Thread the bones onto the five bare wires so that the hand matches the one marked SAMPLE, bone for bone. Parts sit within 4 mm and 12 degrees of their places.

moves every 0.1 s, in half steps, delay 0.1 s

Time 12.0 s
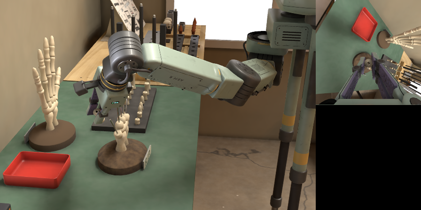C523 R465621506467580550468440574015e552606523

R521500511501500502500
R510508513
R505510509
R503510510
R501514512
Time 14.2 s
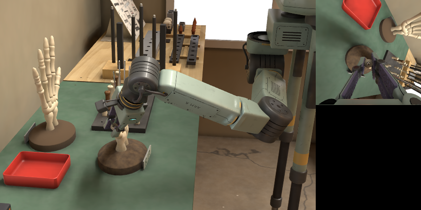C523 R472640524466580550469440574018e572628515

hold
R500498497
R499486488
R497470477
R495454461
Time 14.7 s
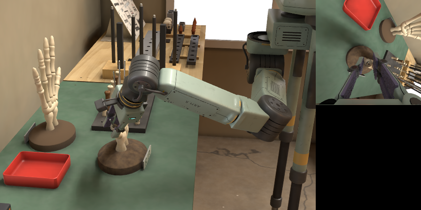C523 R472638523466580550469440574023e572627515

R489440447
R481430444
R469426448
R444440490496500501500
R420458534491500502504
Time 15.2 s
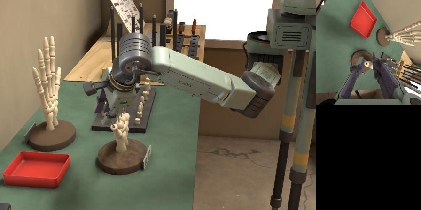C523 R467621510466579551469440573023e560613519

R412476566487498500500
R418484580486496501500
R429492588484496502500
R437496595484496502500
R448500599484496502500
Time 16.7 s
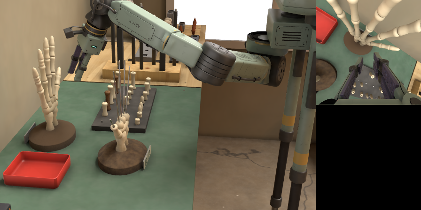C523 R439622584460591512465473590027e537597535

R545528597484496502500
R553532593484498502500e481480525
R558536590486498501500e467502529
R558538584486498501500e462506532
R563542580484498500500e464494538
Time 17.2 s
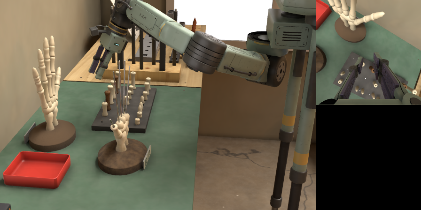C523 R452630610457590496463487592027e532592541

R565546573487498500500
R567554569487498500500
R564562559489498499500
R553564545490500500500
R534558527
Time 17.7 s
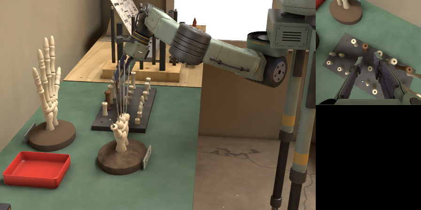C523 R470645630457588483461499592027e523590553

R521550517
R508530507
hold
hold
hold
R500516500
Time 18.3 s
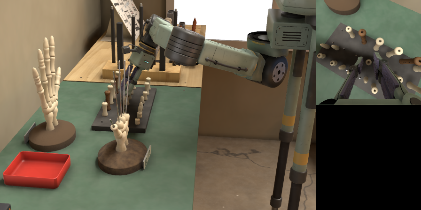C523 R474654633456588482461500592027e519592556

R498532501500498500500
R498540501
R498538501
R500528500
R500514500
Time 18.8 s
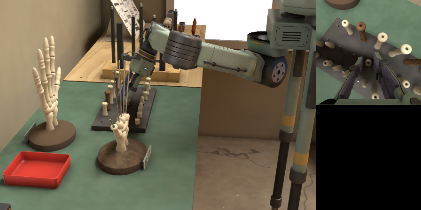C523 R474661633457588481461500592027e517595556

R500504500
hold
R500500500500500500481
hold
hold
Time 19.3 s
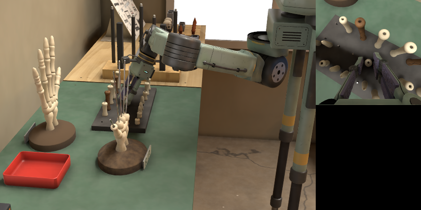C523 R474663633457588481461500592025e517596556

hold
hold
hold
R500498500
R500486500
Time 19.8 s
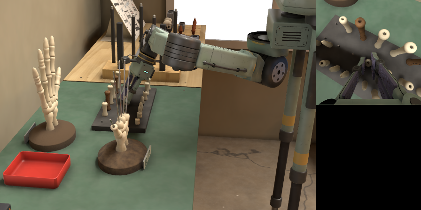C523 R474663633457588481461500592014e517596556

R503470498
R519458485502500499500
R535452470
R550450451506498498500
R560454438510496497500
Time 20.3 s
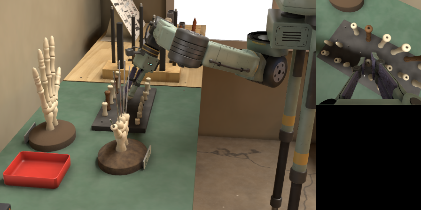C523 R479654629457588483461499592014e522592552

R566458425512496496500
R564460422512496496500
R560462418513496495500e605536413
R558464412513496495500
R550466408513496495500
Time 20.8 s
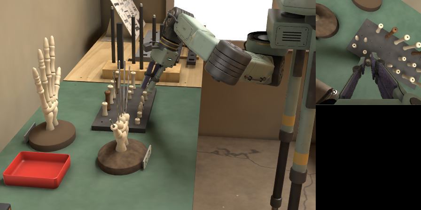C523 R494643611459591491458490590014e546595530

R543466405515494493500
R539468404515494493500
R532468398515496493500
R524468397515496493500
R514468395518494494500e598530489
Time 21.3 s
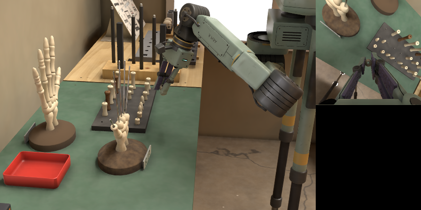C523 R506633583464593504454478586014e577610515

R506470394518494494500e582516497
R497472393516496495500e568500503
R487474396515496496500e546490504
R478474398515494496500
R471478401515494496500
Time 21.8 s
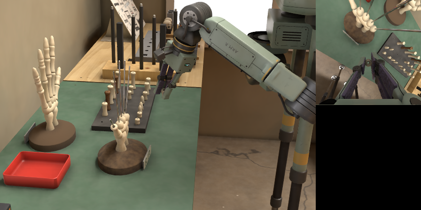C523 R506625555468593518449467580014e596614514

R459482400513494495500e490472503
R450482404513496495500e477464503
R446482408513496497500
R438488414513494497500
R429492416512494496500e427472507
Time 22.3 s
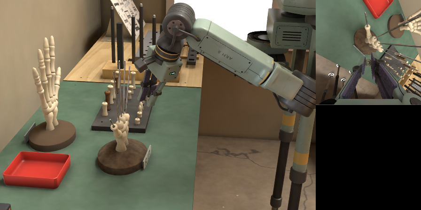C523 R494620529472591531444458572014e591610515

R422496424512496496500e423458515
R420500428510496497500e408468519
R419506436509496498500
R425512450504496499500
R438518463
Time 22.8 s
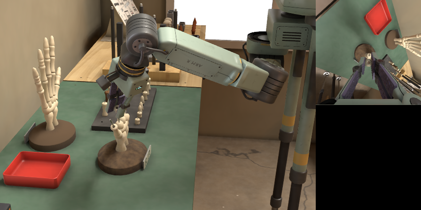C523 R474620510474588540441452565014e568603518

R456522479
R474516490
R489508499
hold
hold
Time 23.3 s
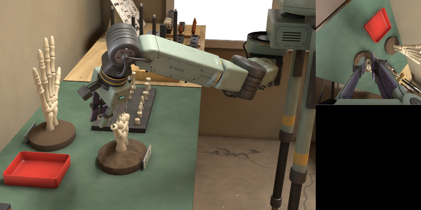C523 R466623505473588540440453565014e555603523

R508494507502500499500
R517488515
R518490516
R514498515
R509506511
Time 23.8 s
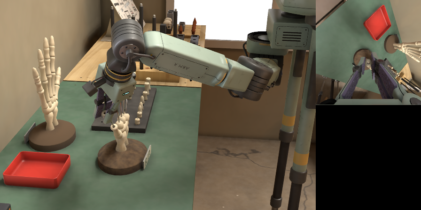C523 R469622508474588540440453564014e559603521

R504510512
R503512510
R503514513
R502522519
R504528525
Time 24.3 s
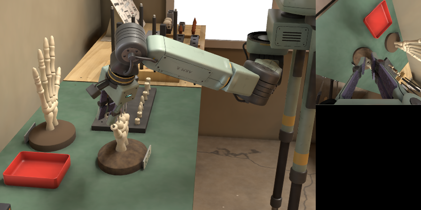C523 R470625511474588540440453564014e563605519

R505532529
R505532529
R505522519
R502510509
hold
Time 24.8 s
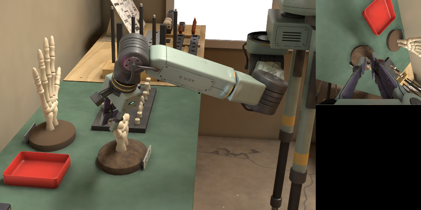C523 R471632518474588540440453564014e568610517

hold
hold
R501500502500500500510
R501500502500500500509
R500500500
hold
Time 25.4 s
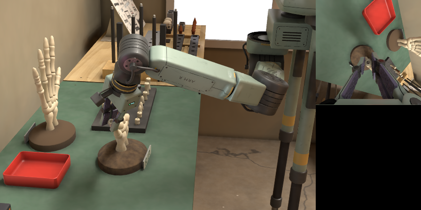C523 R471632518474588540440453564019e568610517

R500498497
R499488488
R497474477
R496460465
R486448460
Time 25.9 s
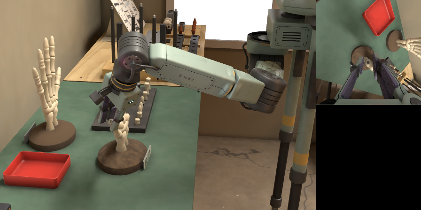C523 R471630515474588540440453564023e567609518

R457446475496496498500
R427454501492492499505
R413468532488488497500
R413480551485486497500
R418490564482484496500
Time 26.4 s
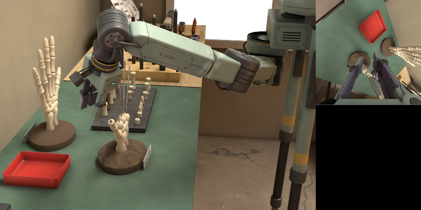C523 R460618511473589537437455563027e549598527

R424494575482480496500
R433498586482480496500
R445504592480480498500
R459510593480480498500
R472512598482478496500
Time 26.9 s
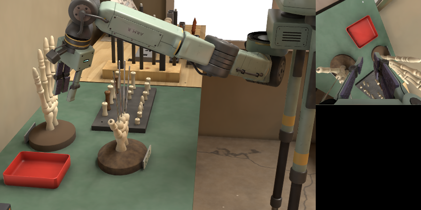C523 R439616533473595516424469558028e539592536

R487516604481478495500
R502520603481478495500
R517524596482478496500e489496511
R530528593481478495500e486500511
R539530592481480495500e488488517
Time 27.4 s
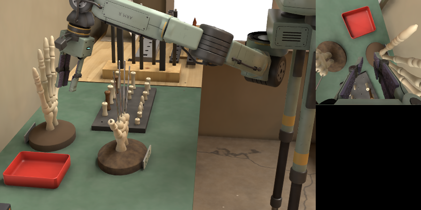C523 R437621560476597493413481545028e536587541

R547530585481480495500e493478521
R557536582482478494500e484496518
R563540577482478494500e477510516
R564544569483480495500e478506517
R566544565483482495500e480496523
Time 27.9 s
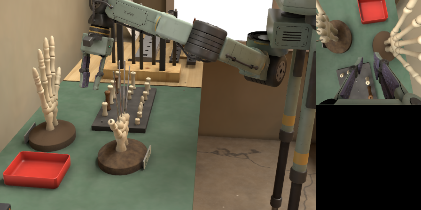C523 R451631583483594471405492530028e532586545

R570548560485482494500
R569556553488482494500
R560562542488486494500
R550562532491488495500
R532558521495492497500
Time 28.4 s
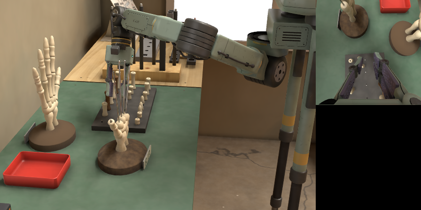C523 R467643597491590457401498516028e526585551

R517546509
R508526504
hold
hold
hold
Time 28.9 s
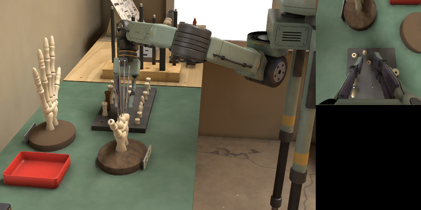C523 R474654600494588453401500512028e524588552

R497518500
R497534500
R497540500
R498536501501502502500
R500526500
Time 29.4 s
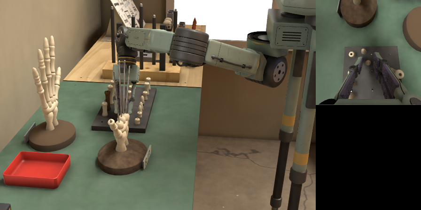C523 R473661600494588454401500512028e522591552

R500512500
R500504500
hold
hold
R500500500500500500479
hold
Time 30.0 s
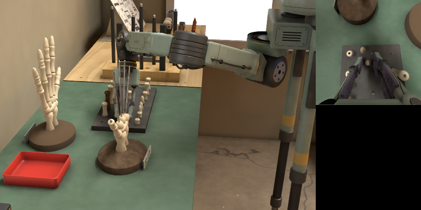C523 R473664600494589454401500513028e522593552

hold
hold
hold
hold
hold
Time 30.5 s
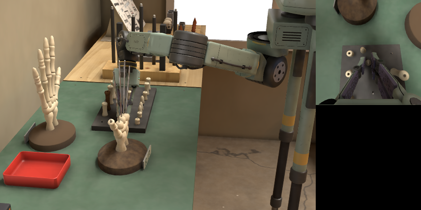C523 R473664600494589454401500513014e522593552

hold
R500492500
R500478500
R511462494
R526452482
R545450467504502499500e551478455
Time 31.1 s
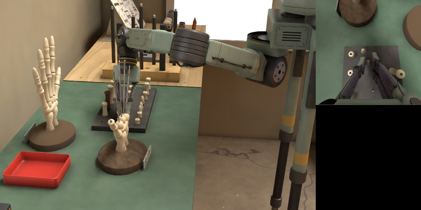C523 R473661600494589454401500513014e523590551

R561450455510506500500e575484434
R570454443514508499500
R572456436514508499500
R568458431516508498500
R565458424519510498500
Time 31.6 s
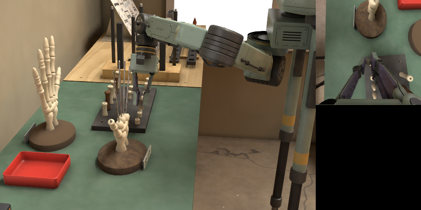C523 R489646587490592463402497518014e545586534

R558460419519510498500e623540437
R553462415520510500500e621544451
R543462413520510500500e625524468
R531460407520510500500e613516482
R519460401520512500500e602506494
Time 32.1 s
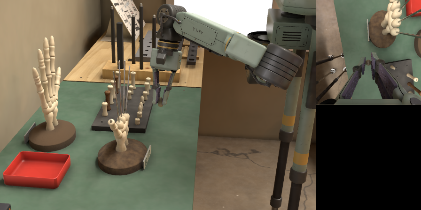C523 R504636568488597479404493526014e579594519

R507464398518512501500e572512497
R492466399518512501500e544504501
R478468403518512501500e517496502
R463472407518510501500e484500500
R450476410518510501500
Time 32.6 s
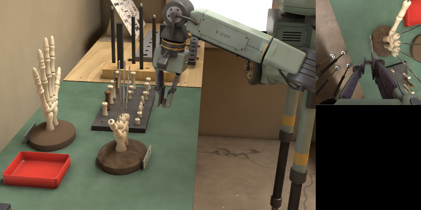C523 R505625539487599502408487536014e596596518

R438482414518510501500
R427484420516510500500e427486507
R422490429514510502500e416480513
R415492434512510503500
R412502442512508503500
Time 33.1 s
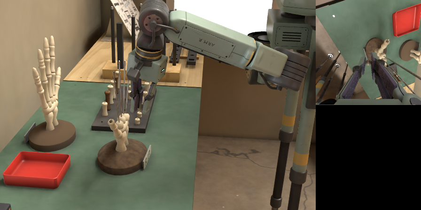C523 R488620517487597521411480541014e578595519

R415510453511506501500
R428516467506504501500
R443522479
R463522488
R482512496
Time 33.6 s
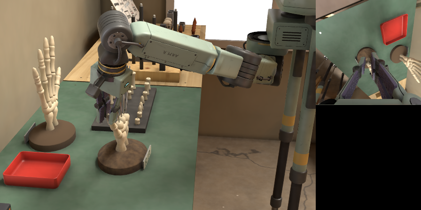C523 R469622505488594531414475544014e551596526

hold
hold
hold
R505494509
R512488519
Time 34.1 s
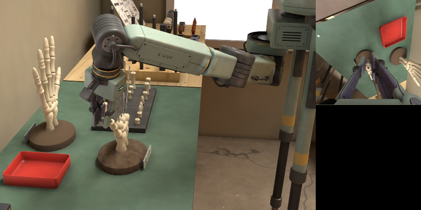C523 R467624505488595530414475544014e549597527

R512488521
R508496517
R504504512
R503510510
R503512510
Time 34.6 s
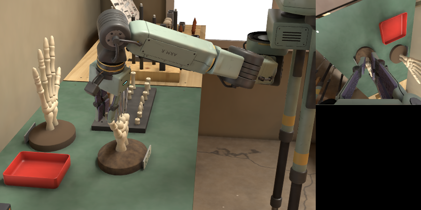C523 R469622509488595529414475544014e554597525

R503514513
R503514513
R501512512
hold
hold
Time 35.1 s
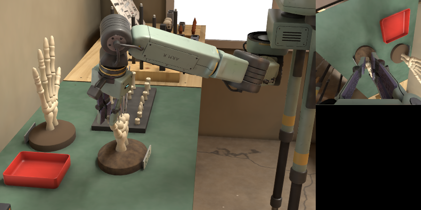C523 R470626512488595529414475544014e557599523

R500502500
hold
R500500500500500500510
R500500500500500500509
hold
hold
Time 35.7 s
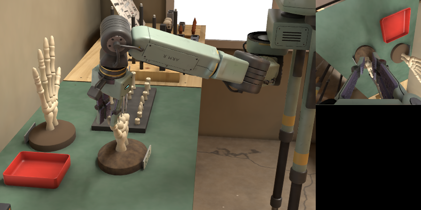C523 R470626512488595530414475544022e557599523

R500498497
R499488488
R496474478
R485458474
R472452481498502501508
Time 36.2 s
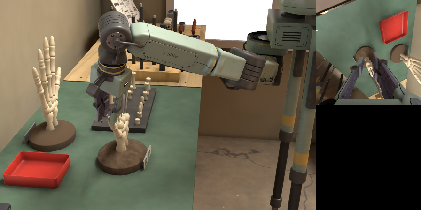C523 R469622509488595530414475544023e555597524

R455460520495508504500
R443474560491514507500
R441486584487518510500
R449496594487520510500
R456502596489522511500
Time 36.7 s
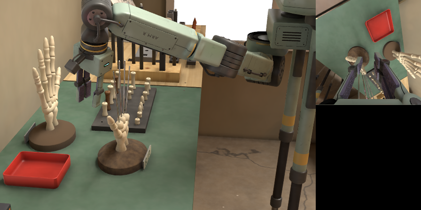C523 R457615521486596525421474555031e544592532

R462506601489524511500
R469510603487526513500
R475512604487528513500
R477514604488528514500
R483514605487528515500
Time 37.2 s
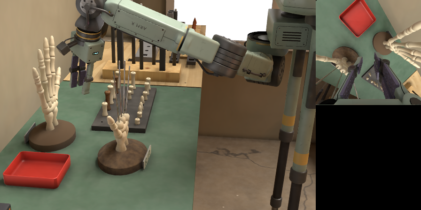C523 R448617548480597517439474575031e544592533

R489516605487528515500
R491516606485528514500
R496520605487528513500
R500522604487528513500
R506522605487528513500
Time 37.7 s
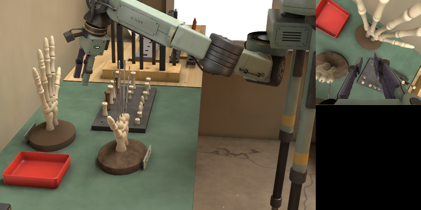C523 R445622576471595510464479591031e542591534

R509522605485528514500
R512524603487528513500
R516526604487528513500e477502516
R521528601487526513500
R524530598489524511500e468516520
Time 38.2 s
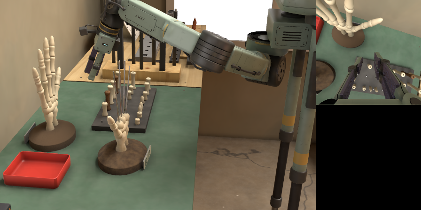C523 R449628604462592506490489599031e536590538

R528534597489524511500e460530521
R530538593490522510500e461522525
R531540585492518509500
R530542573493514508500
R521542550495508504500
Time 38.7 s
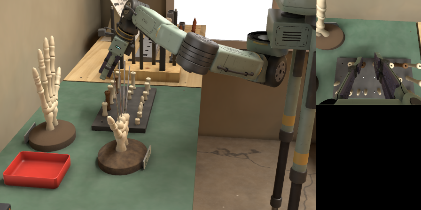C523 R456638629454589505510499600031e527594545

R515538529500504500500
R507524512
hold
R500500500
hold
R500502500
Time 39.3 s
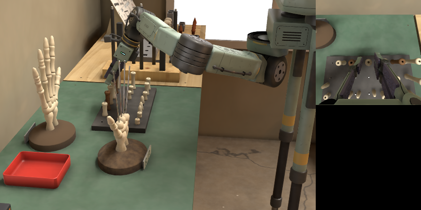C523 R459645634453588506512500599031e524595548

R500516500
R503534500
R503544500
R501542502
R501528502
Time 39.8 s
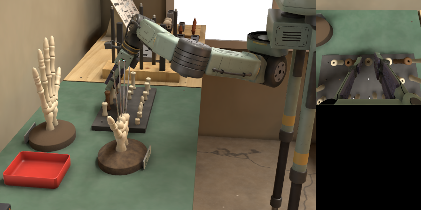C523 R459652634453588506512500599031e523598547

R500514500
R500504500
hold
R500500500500500500479
hold
hold
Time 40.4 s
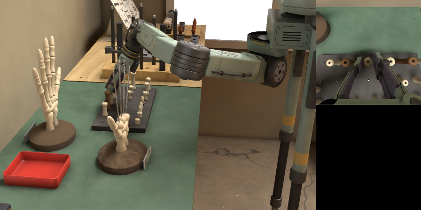C523 R459655634453588506512500599031e523599547

hold
hold
hold
R500498500
R500484500
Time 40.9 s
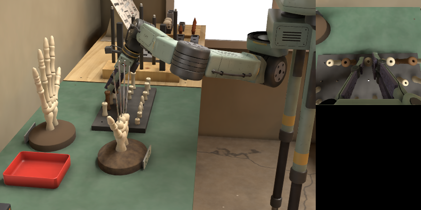C523 R459655634453588506512500599019e523599547

R499466498
R499446496
R501428492
R501410482503502500500
R501402469504502499500
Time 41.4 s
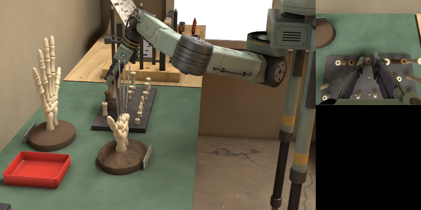C523 R459643633453588506513500599019e525595547

R501400456504504499500
R500402444506504501500
R501412433506504501500
R502418425506504498500
R501426420506504498500
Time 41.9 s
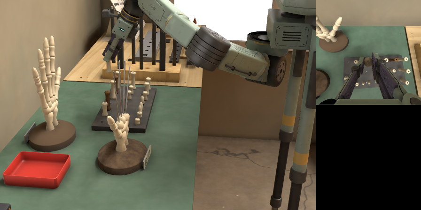C523 R460618621453588512516495599019e535589540

R501428413507504499500e537510469
R503436406506504501500e535514470
R502442402504504499500
R502448402506504498500
R502452399507504499500
